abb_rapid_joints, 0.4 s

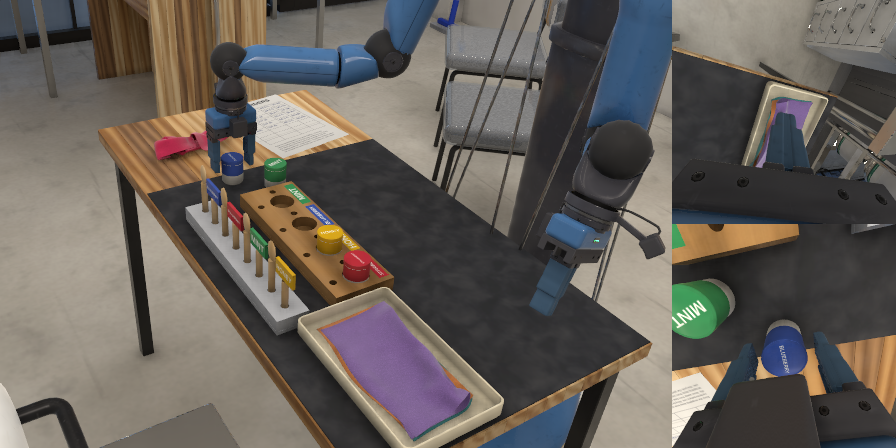R joints 24 13 82 0 -94 -111, 480 -391 47, 0 0 -100, 100 -4 0, 67. L joints 33 -7 127 10 -98 -112, 412 384 188, 40 6 -91, 90 12 41, 0. Torso joints 687. Base. Camera 1084 809 790, -50 -67 -56, -82 57 6
T_ROB_R: MoveAbsJ [23.7,12.7,81.9,0.1,-94.5,-111.2], vmax, fine, tool0;
T_ROB_R: g_MoveTo 67.4;
T_ROB_L: MoveAbsJ [32.8,-6.7,127.1,10.0,-98.3,-111.8], vmax, fine, tool0;
T_ROB_L: g_MoveTo 0.0;
Set_torso [686.5];
Set_base [0.0,0.0,0.0];

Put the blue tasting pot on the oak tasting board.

T_ROB_R: MoveAbsJ [23.7,12.8,81.7,0.1,-94.4,-111.2], vmax, fine, tool0;
T_ROB_R: g_MoveTo 62.4;
Set_base [-0.1,0.1,0.0];
